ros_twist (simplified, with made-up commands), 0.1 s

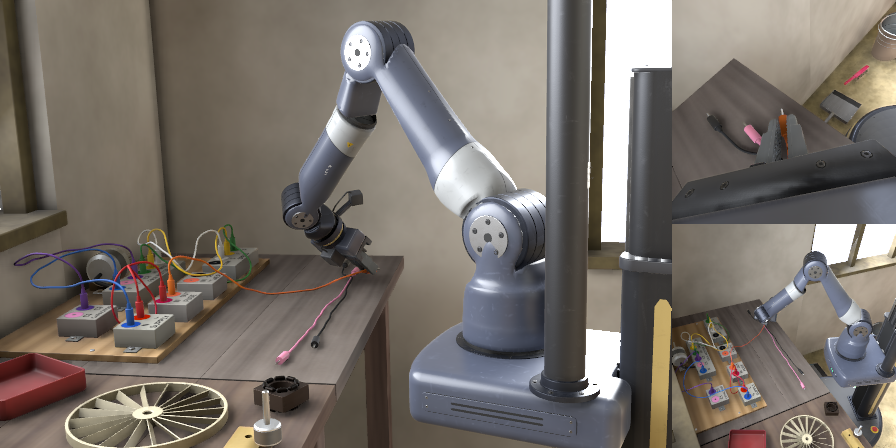R 439 -272 27, -24 -70 -67, -95 32 1, 11. Base. Camera -314 1203 458, 48 -86 -20, -88 -48 -4

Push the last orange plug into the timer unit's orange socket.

twist: {linear: {x: 0.028, y: 0.032, z: 0.137}, angular: {x: 0.00, y: 0.17, z: 0.53}}
gripper: {position: 0.000}
cmd_vel: {linear: {x: 0.000, y: 0.000}, angular: {z: 0.00}}
